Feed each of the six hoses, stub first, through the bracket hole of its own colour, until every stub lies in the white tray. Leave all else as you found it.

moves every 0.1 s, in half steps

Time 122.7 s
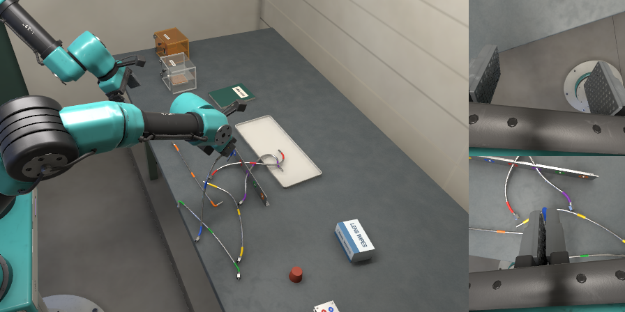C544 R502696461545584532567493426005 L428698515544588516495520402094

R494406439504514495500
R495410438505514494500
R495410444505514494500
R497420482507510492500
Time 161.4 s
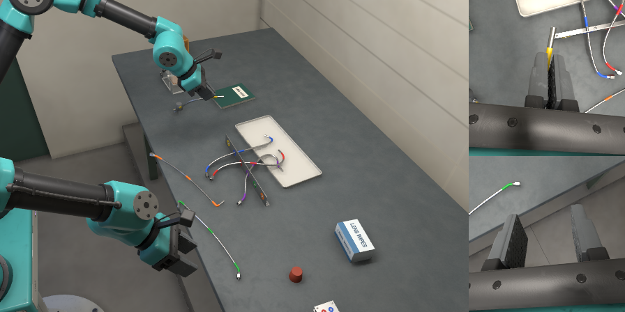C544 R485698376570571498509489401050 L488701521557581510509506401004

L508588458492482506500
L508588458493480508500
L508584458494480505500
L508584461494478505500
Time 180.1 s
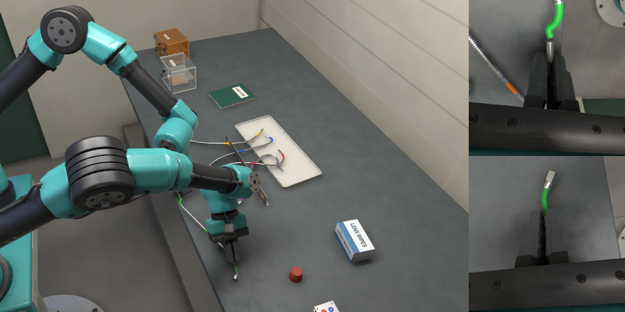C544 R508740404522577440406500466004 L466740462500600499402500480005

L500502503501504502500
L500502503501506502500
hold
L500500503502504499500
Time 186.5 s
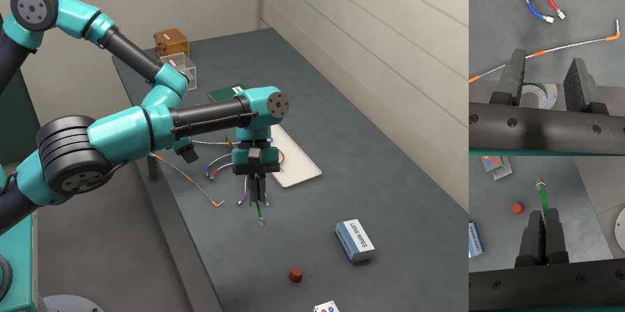C544 R519681403510577437401500484004 L475717476535593512532500405044

hold
hold
hold
hold
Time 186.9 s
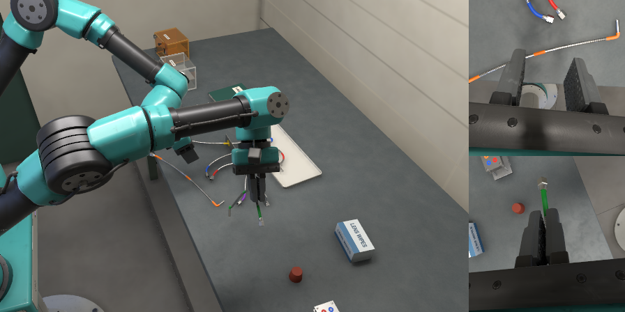C544 R519681403510577437401500484004 L475717476535593512532500405044

hold
hold
hold
hold
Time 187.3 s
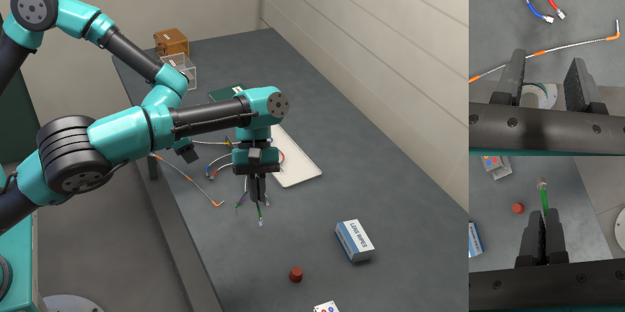C544 R519681403510577437401500484004 L475717476535593512532500405044

hold
hold
hold
hold
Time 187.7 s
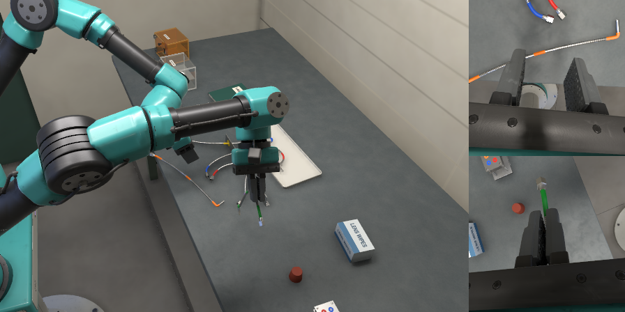C544 R519681403510577437401500484004 L475717476535593512532500405044

hold
hold
hold
hold
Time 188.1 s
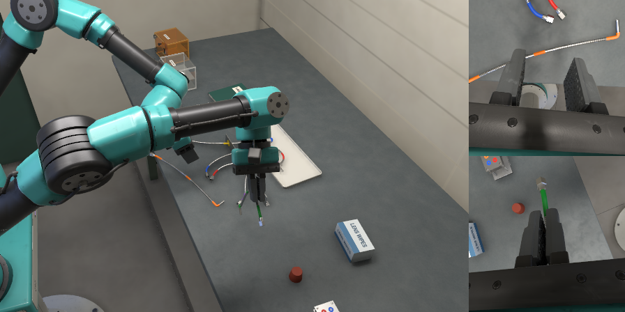C544 R519681403510577437401500484004 L475717476535593512532500405044

hold
R495524494500498500500
R491548489500496500500
R491556484500496500500
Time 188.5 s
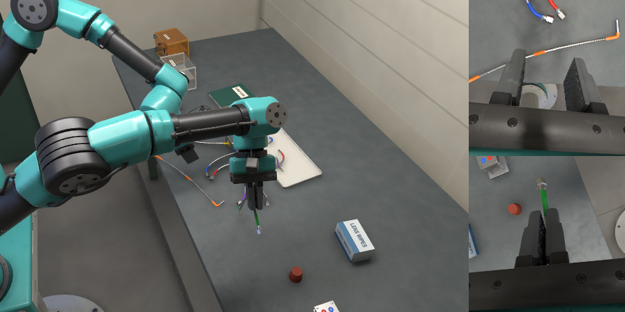C544 R518687401511577437402500482004 L475717476535593512532500405044

R491554484500496500500
R488556481500492500500
R486556478500488500500
R484556472501482502500
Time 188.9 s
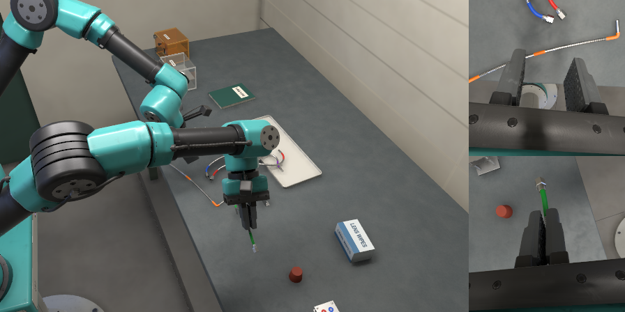C544 R515700397516576438403500475004 L475717476535593512532500405044

R484554469501478502500
R486554468500480500500
R490556467500482500500
R496558465500484500500
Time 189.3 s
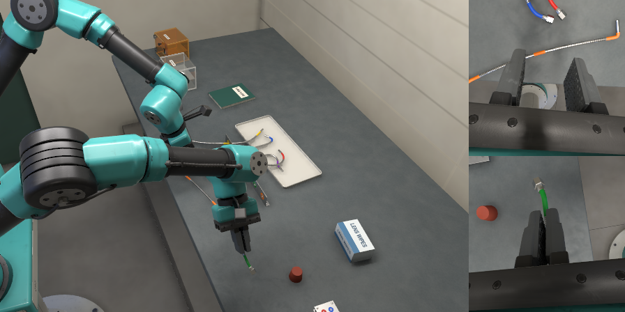C544 R513712389525577441408500461004 L475717476535593512532500405044

R500558470500488500500
R504558472500492500500
R507556472500494500500
R507554477500496500500
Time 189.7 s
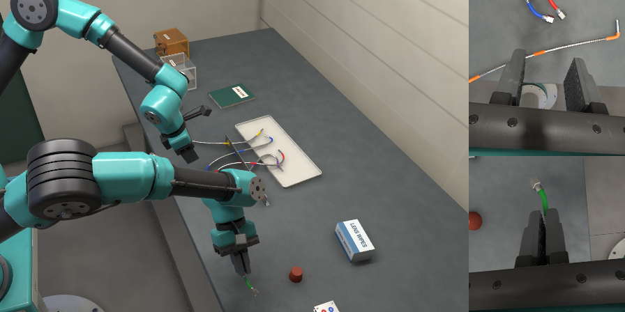C544 R514724383528577442410500456004 L475717476535593512532500405044

R508552481
R510550487500498500500
R510546490
R509544496
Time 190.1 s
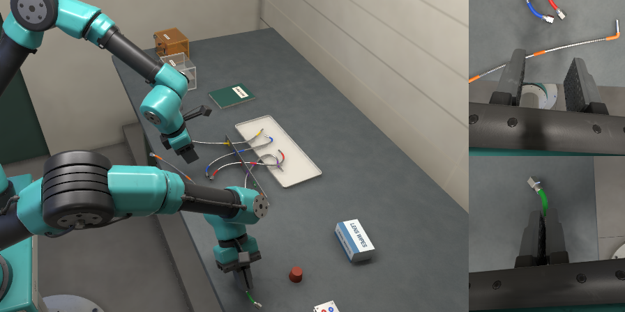C544 R516735381529577442411499455004 L475717476535593512532500405044

R509540498
R504524499
hold
R500500500
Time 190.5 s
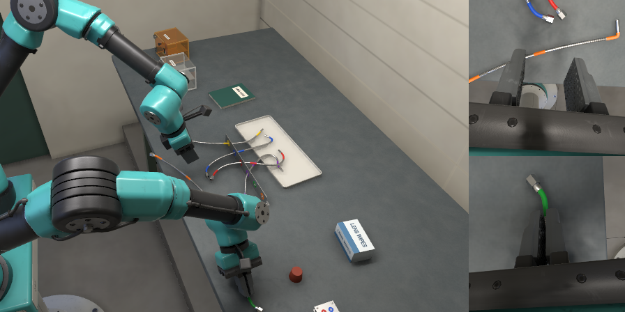C544 R517739381529577442411500455004 L475717476535593512532500405044

hold
hold
hold
hold
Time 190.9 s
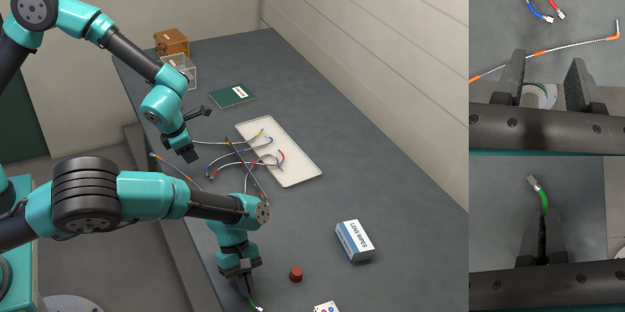C544 R517739381529577442411500455004 L475717476535593512532500405044

hold
hold
R500500500500500500522
hold
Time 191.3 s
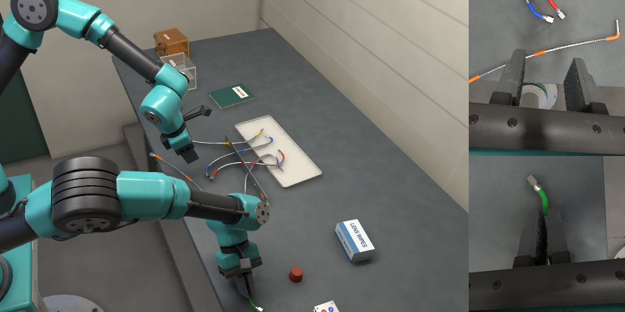C544 R517739381529577442411500455011 L475717476535593512532500405044

hold
hold
hold
hold
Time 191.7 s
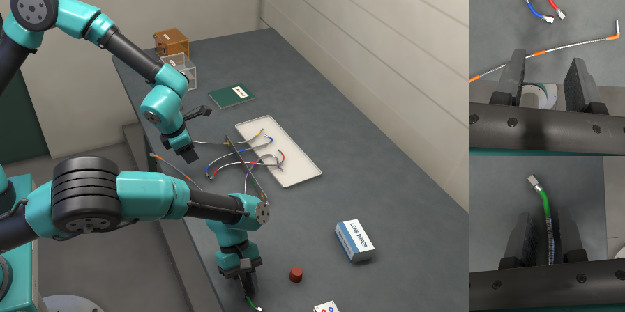C544 R517739381529577442411500455026 L475717476535593512532500405044

hold
hold
R500458500 L521502474502476503500
R497416500500498500500 L538506448505450506500
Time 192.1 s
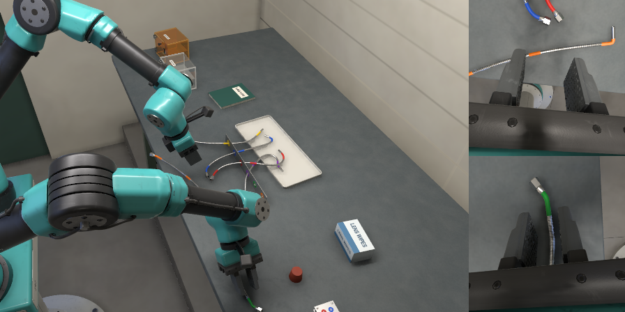C544 R517733381529576443411500455026 L478717472532593517544502410044

R488402494501488502500 L546508435509442506500
R477416490504478505500 L544506439511442501500
R463430481504464505500 L541506436512442499500
R449448476504452505500 L543506437513444497500
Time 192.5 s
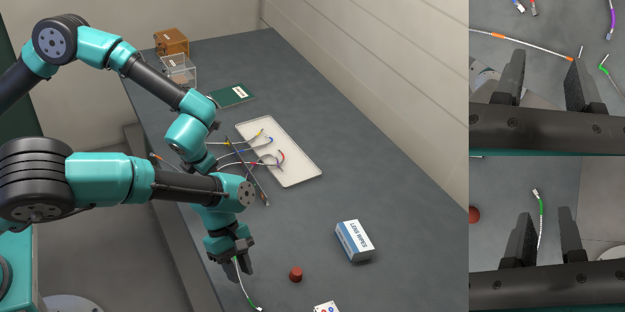C544 R510716378538579451423498437026 L487719459519591536578508438044

R443456475502448506500 L543506434516444495500
R443458475500448503500 L542506433518446491500
R443458475497448500500 L540506434520448490500
R442458477496448498500 L540506434521448489500
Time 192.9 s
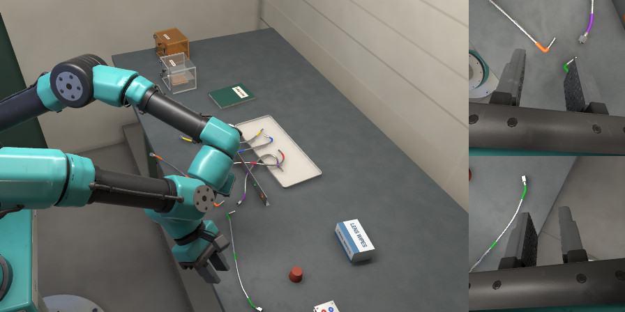C544 R498707372553579469453496412026 L497720445506584553596509475044

R447462480495452496500 L537514439520454487500
R451466482494458495500 L532520446519462485500
R454468482492460493500 L525534461516470488500
R446462478490456490500 L515560473512480493500
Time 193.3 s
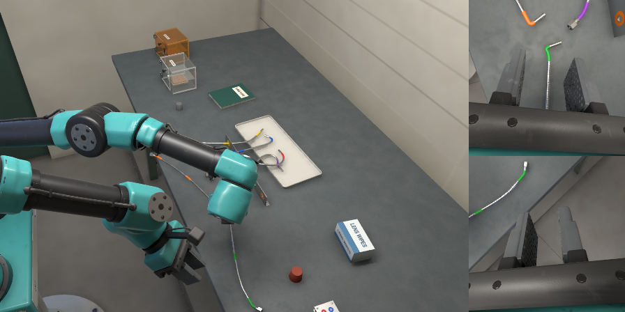C544 R487699368565574484485492401026 L503725434497577564600501503044

R449466483490460490500 L507568490508492497500
R470480490495478494500 L503540498
L503512500
L501500502
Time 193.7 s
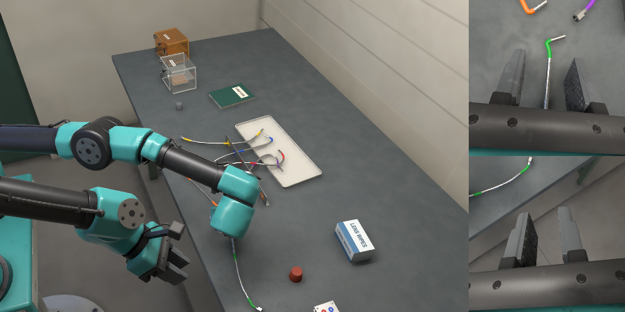C544 R481695366570571491498489401026 L504733433496575566600500505044

hold
hold
L504512509500494500474
L507524520500488500500
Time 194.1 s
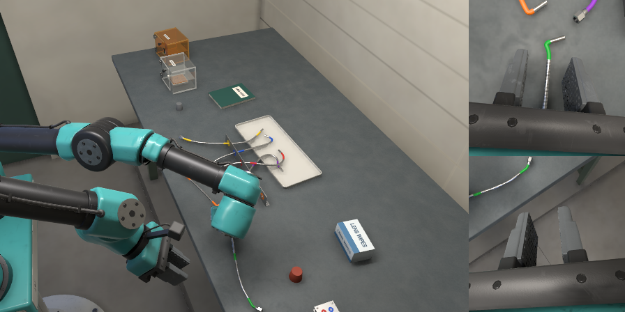C544 R481695366570571491498489401026 L504734435495575565600500508036

L507530520500490500500
L504526512500494500500
L502524506
L501522502
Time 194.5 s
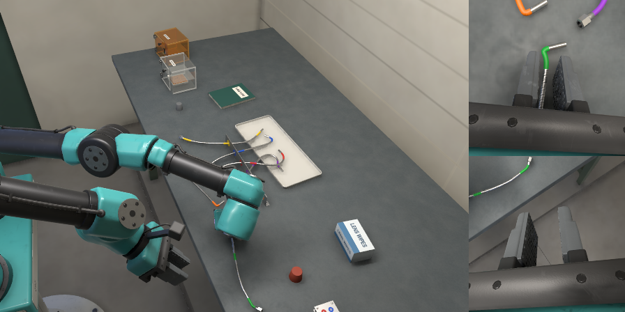C544 R481695366570571491498489401026 L505740437492575565599500512018

L500510500
hold
hold
L500504500500500500482
hold
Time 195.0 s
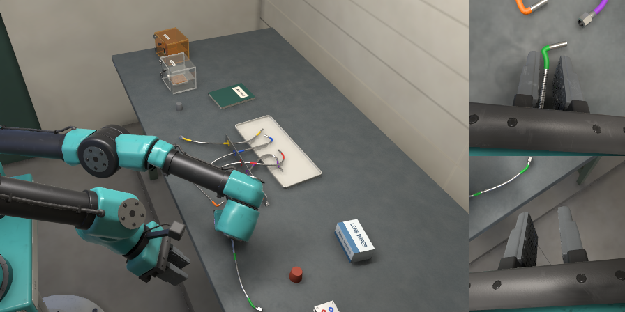C544 R481695366570571491498489401026 L505740437492575565599500512014

hold
hold
hold
hold
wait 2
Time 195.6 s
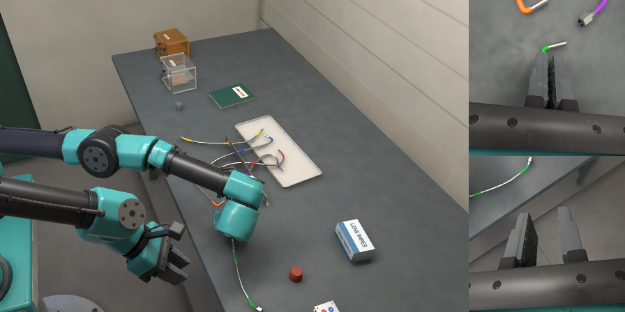C544 R481695366570571491498489401026 L505740437492575565599500512004

L507486512
L511468524
L518462537499506498500
L524470545500514500500
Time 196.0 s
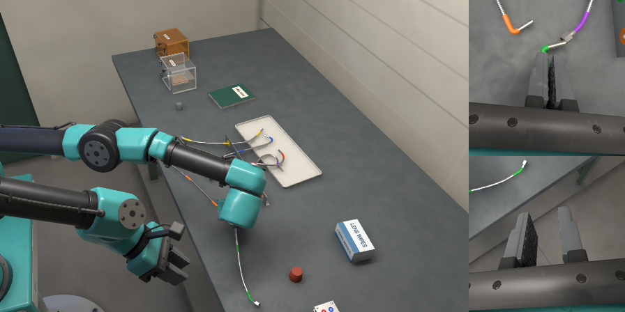C544 R481695366570571491498489401026 L508734443494576565600500509004

L527482552500520500500
L530488555500524500500
L525496556502524499500
L519502548502520499500
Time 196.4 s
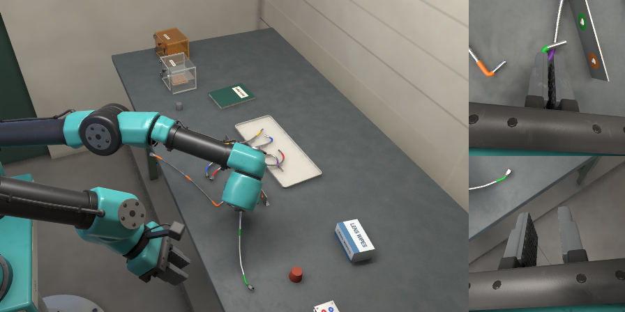C544 R481695366570571491498490401026 L514733455505575566600500492004

L507510535
L495518524500504500500
L493512510
hold
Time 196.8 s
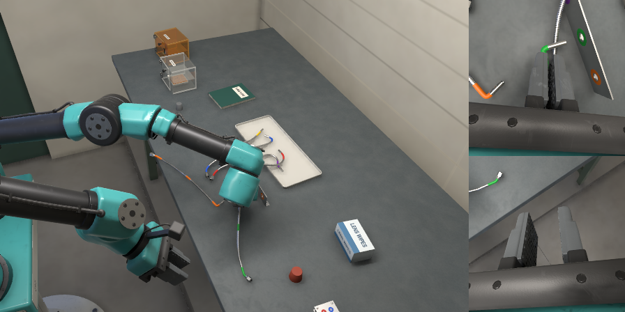C544 R481695366570571491498489401026 L513735459507575566599500489004

hold
hold
hold
L506502501497500500500
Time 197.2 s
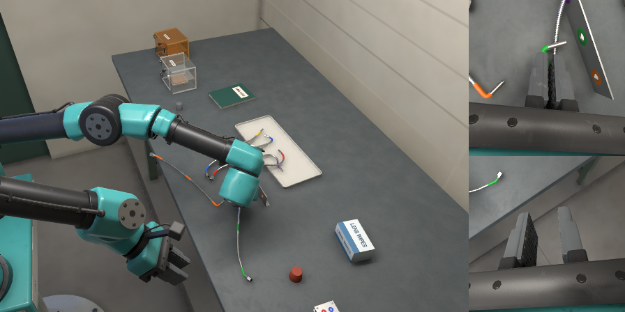C544 R481695366570571491498489401026 L513735459507575566599500489004

L511504504493500500500
L512504506491500502500
L511504504493500500500
hold
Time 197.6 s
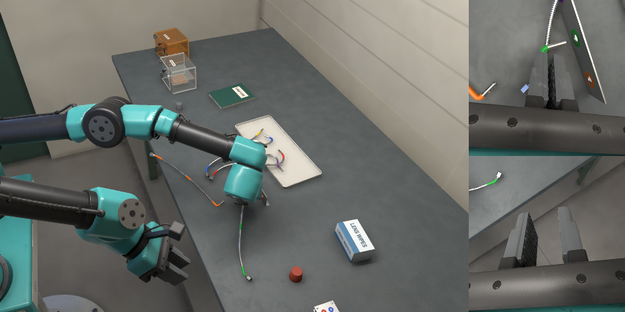C544 R481695366570571491498489401026 L516736460507579561599500489004

hold
hold
hold
L500500500498500501500
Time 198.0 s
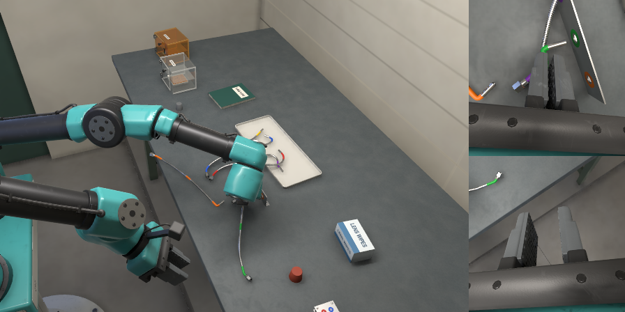C544 R481695366570571491498489401026 L516736460507579561599500489004

hold
hold
hold
hold
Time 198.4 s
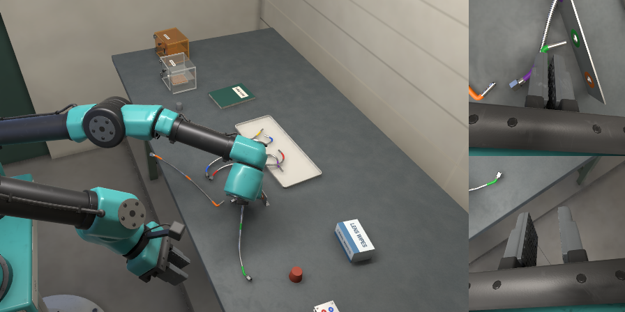C544 R481695366570571491498489401026 L516736460507579561599500489004

hold
hold
L508500504
L515500506
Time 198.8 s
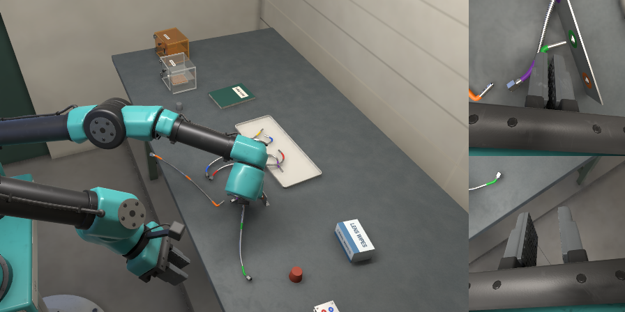C544 R481695366570571491498489401026 L517736460507579561599500489004

L516502508504502499500
L516500505512506499500
L517500502519510495500
L517502499524514492500
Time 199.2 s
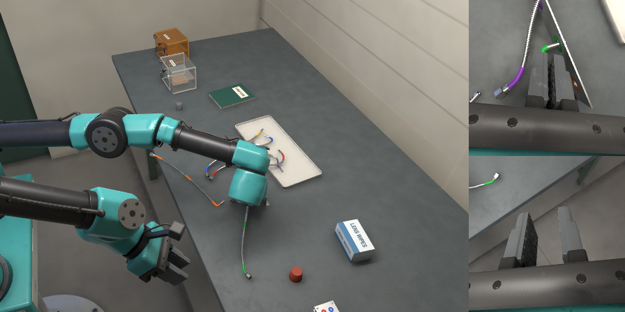C544 R481695366570571491498489401026 L520736461512572568599499483004

L516502501513512475500
L511502501500508457500
L504498505489512453500
L500500503487524460500
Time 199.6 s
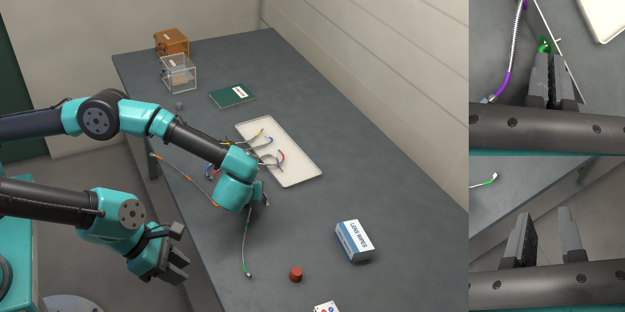C544 R481695366570571491498490401026 L522737462539565565592471474004

L496500505491536479500
L495500504500542500500
L498498507504540509500
L498498507506534511500
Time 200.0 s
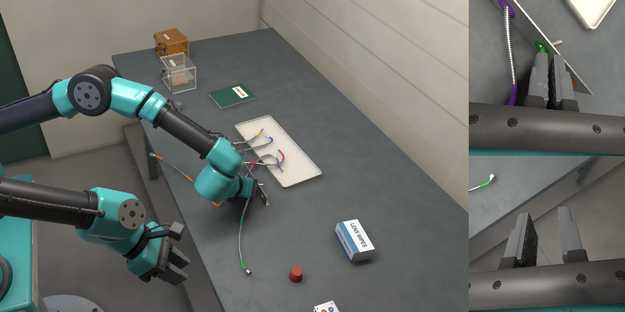C544 R481695366570571491498490401026 L521737463556565551581470449004

L498502504503520508500
hold
L501502502501500502500
hold
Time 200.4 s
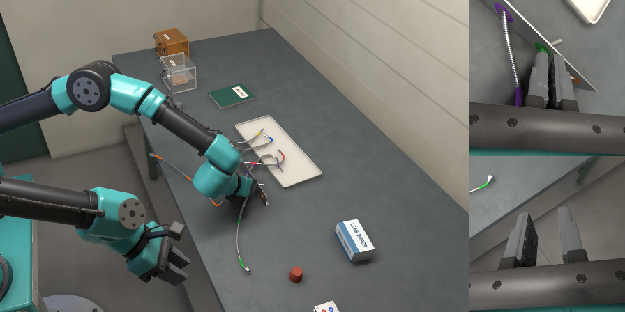C544 R481695366570571491498489401026 L521737463558566549578473444004

hold
L500500500500500500510
hold
hold
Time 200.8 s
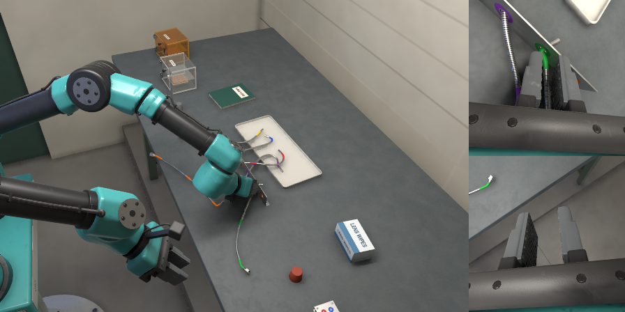C544 R481695366570571491498489401026 L521737463557566549578473444014

L500500500
hold
hold
hold
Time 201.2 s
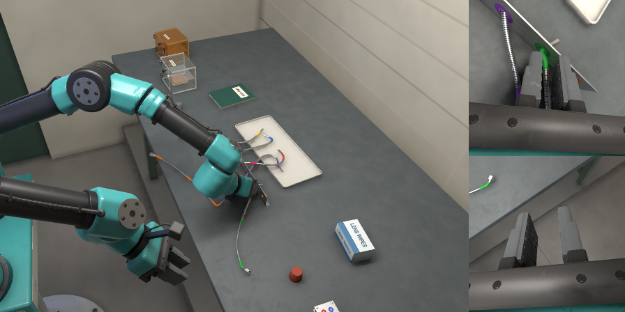C544 R481695366570571491498489401026 L521737463557566549578473444014

hold
hold
hold
L500470500500500500520
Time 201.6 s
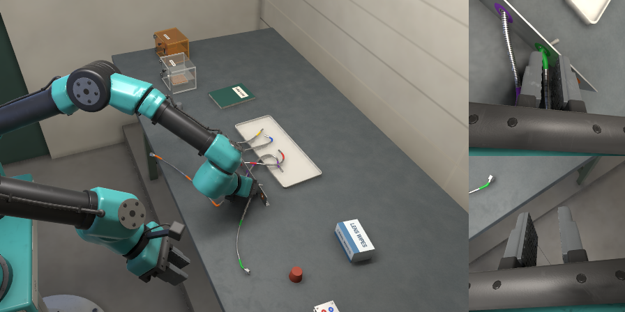C544 R481695366570571491498489401026 L521736463557566549578473444014

L502444503499502506500
L510448510497514520500
L518474517495526536500
L522490519493534543500
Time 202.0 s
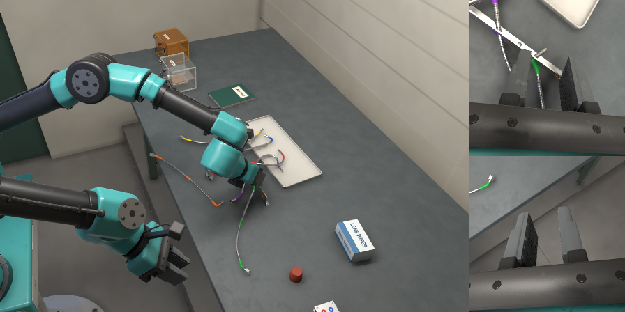C544 R481695366570571491498489401026 L524727466550577540575486435034

L523500517491538544500
L525506519489540541500
L522510519486540538500
L521516517485542537500
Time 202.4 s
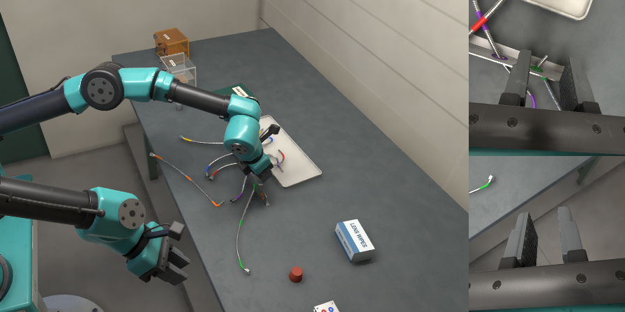C544 R481695366570571491498489401026 L529728469533592521555500416034

L518524514484540532500
L512536509490526520500
L505546504496510508500
L501550502498502501500
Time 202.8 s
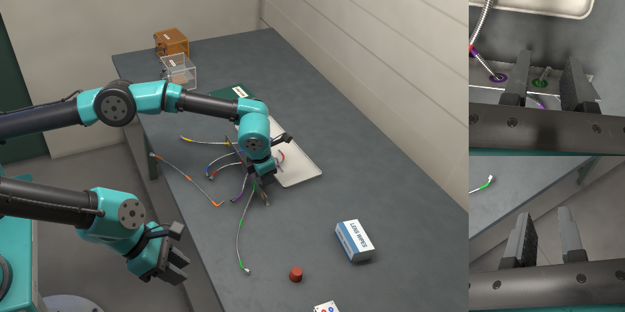C544 R481695366570571491498489401026 L531736471523597511541500409034

L500546503
L500528500
hold
hold
hold
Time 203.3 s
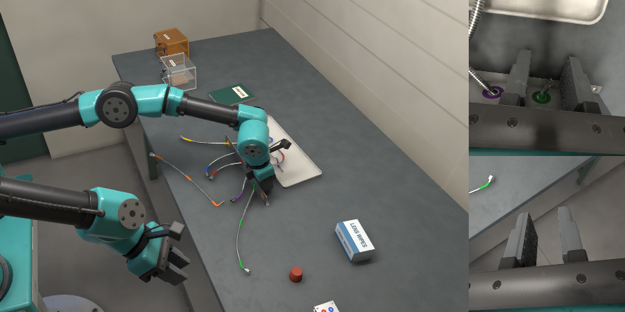C544 R481695366570571491498489401026 L531741471523597510541500409034

L499500498500500500466
hold
hold
hold
